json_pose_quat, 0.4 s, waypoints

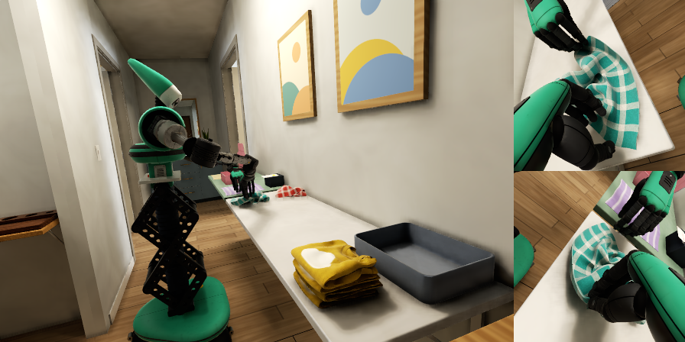R 387 -120 67, 0 -1 -100, -1 100 -1, 0, tips 15 41 125, 21 52 126, 5 49 126, -13 47 121, -28 49 109. L 380 97 61, 1 0 -100, -16 99 0, 36, tips 15 -21 124, 22 -72 126, 4 -72 125, -12 -71 122, -28 -72 109. Base. Camera 97 -1393 408, 27 95 -16, 95 -29 -9
{"right": {"position": [0.387, -0.120, 0.067], "rotation": [0.002, -0.005, 1.000, -0.004], "gripper": 0.000, "thumb": [0.015, 0.041, 0.125], "index": [0.021, 0.052, 0.126], "middle": [0.005, 0.049, 0.126], "ring": [-0.013, 0.047, 0.121], "little": [-0.028, 0.049, 0.109]}, "left": {"position": [0.380, 0.097, 0.061], "rotation": [0.003, -0.080, 0.997, -0.001], "gripper": 0.036, "thumb": [0.015, -0.021, 0.124], "index": [0.022, -0.072, 0.126], "middle": [0.004, -0.072, 0.125], "ring": [-0.012, -0.071, 0.122], "little": [-0.028, -0.072, 0.109]}, "base": [0.000, 0.000, 0.000]}

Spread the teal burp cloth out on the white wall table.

{"right": {"thumb": [0.020, 0.081, 0.102], "index": [0.019, 0.030, 0.115], "middle": [0.005, 0.038, 0.119], "ring": [-0.013, 0.048, 0.121]}, "left": {"position": [0.370, 0.091, 0.046], "rotation": [0.003, -0.127, 0.992, -0.002], "gripper": 0.038, "thumb": [0.015, -0.020, 0.124], "index": [0.022, -0.073, 0.126], "middle": [0.004, -0.073, 0.125], "ring": [-0.012, -0.073, 0.121], "little": [-0.027, -0.075, 0.109]}}
